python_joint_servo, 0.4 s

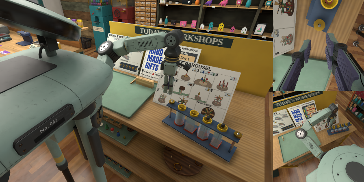R joints -22 115 65 105 58 105 -10, 547 -257 211, 0 -1 -100, -99 -11 0, 28. Torso joints 620. Base. Camera -120 -442 652, 72 40 -56, 48 -88 -2
arm.servo_j([-0.381, 2.009, 1.131, 1.831, 1.020, 1.827, -0.169])
arm.gripper.move(0.028)
torso.move(0.620)
base.move(0.000, 0.000, 0.000)

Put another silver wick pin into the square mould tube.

arm.servo_j([-0.589, 1.935, 1.071, 1.832, 1.057, 1.918, 0.015])
